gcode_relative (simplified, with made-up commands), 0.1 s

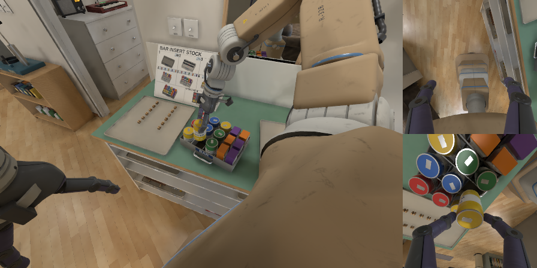R 365 -405 166, 20 18 -96, -70 71 -1, 47, tips 0 -33 146, 0 31 146. L 283 24 310, 0 0 -100, 0 -100 0, 126, tips 0 75 146, 0 -74 147. Base. Head -50 48. Camera 72 -63 609, 43 -51 -75, -77 -64 0

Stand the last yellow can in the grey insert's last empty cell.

T1 G91 G1 X0.2 Y0.0 Z-9.4 A0.0 B0.0 C0.0 S32.6
